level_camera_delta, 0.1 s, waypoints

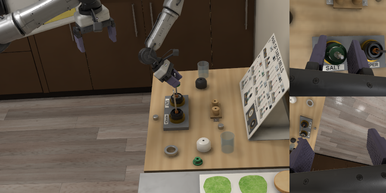R -222 664 1273, 0 100 0, -89 0 -45, 94. L 16 1147 1749, 69 71 -17, -24 0 -97, 38. Base. Camera 2127, -6 57 82, 99 11 0

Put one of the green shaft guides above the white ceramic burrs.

R500500500 L499552501500500500490 B500500500
